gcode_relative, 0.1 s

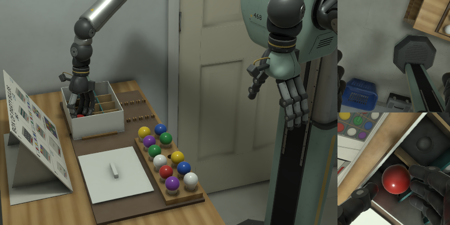R 572 -473 102, 17 10 -98, -84 -50 -20, 42, tips 0 -30 145, 23 28 146, 0 30 147, -23 28 146. L 396 295 447, 0 0 -100, 0 -100 0, 126, tips 0 76 145, 23 -74 147, 0 -74 147, -23 -74 147. Base. Camera 1145 987 1014, -47 -72 -51, -84 55 0

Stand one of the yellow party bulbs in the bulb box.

T1 G91 G1 X-3.1 Y8.4 Z10.5 A-0.2 B0.5 C0.0 S44.9
T1 M100 (thumb) 0.0 -1.4 -1.0
T1 M100 (index) 0.0 3.1 -0.1
T1 M100 (middle) 0.0 2.8 0.1
T1 M100 (ring) 0.0 3.3 0.0
